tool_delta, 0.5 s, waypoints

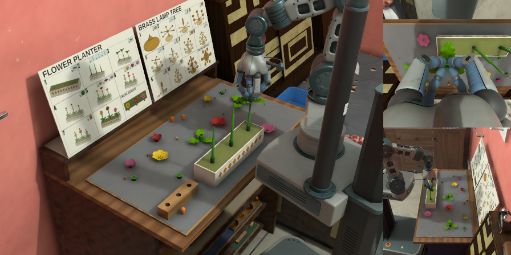R 211 868 1468, 0 100 0, -99 0 -15, 13, tips 0 -16 157, 16 0 157, 0 16 157, -16 0 157. Camera 1089, 0 57 82, 100 -1 0

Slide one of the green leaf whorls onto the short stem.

R501500512500500494487t500504498i496500498m500495498r505500498
